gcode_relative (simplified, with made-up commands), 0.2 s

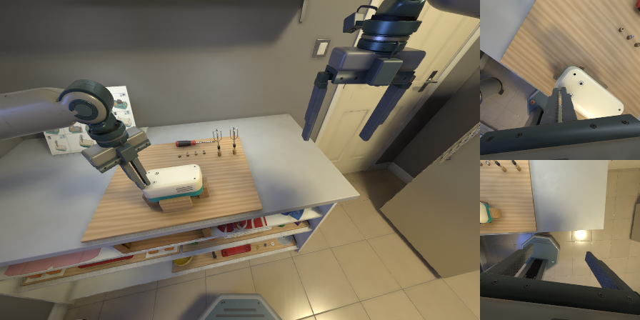R 451 -224 1194, 0 0 -100, 0 -100 0, 128. L 449 302 1012, 0 0 -100, 84 -54 0, 8. Base. Camera 137 0 1407, 73 0 -69, 0 -100 0

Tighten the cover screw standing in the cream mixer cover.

T2 G91 G1 X0.0 Y0.0 Z0.0 A-0.1 B-0.1 C-24.0 S0.0
